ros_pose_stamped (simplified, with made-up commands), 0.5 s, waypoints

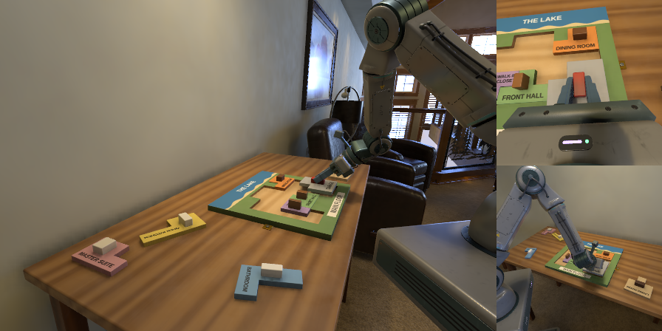R 538 176 54, 46 59 -66, 79 -61 0, 21. Camera -272 588 347, 94 -18 -27, -19 -98 1
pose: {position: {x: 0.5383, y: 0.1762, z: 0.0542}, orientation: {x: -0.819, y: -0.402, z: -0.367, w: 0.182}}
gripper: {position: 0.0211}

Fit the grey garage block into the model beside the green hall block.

pose: {position: {x: 0.5380, y: 0.1742, z: 0.0402}, orientation: {x: -0.819, y: -0.402, z: -0.368, w: 0.182}}
gripper: {position: 0.0010}
